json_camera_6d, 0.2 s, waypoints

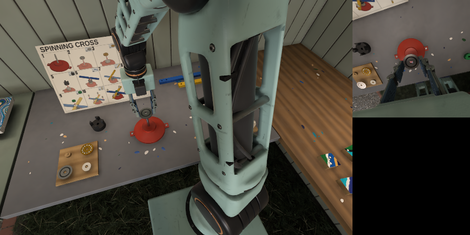R -119 -29 646, 0 60 80, 96 -22 16, 49. Base. Camera 647, 0 -59 -81
{"arm": {"position": [-0.119, -0.029, 0.646], "rotation": [-0.274, -0.772, 0.574, 0.962, -0.220, 0.165], "gripper": 0.049}, "base": [0.000, 0.000, 0.000]}

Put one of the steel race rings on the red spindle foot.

{"arm": {"position": [-0.120, -0.023, 0.655], "rotation": [-0.274, -0.773, 0.572, 0.962, -0.220, 0.164], "gripper": 0.039}, "base": [0.000, 0.000, 0.000]}
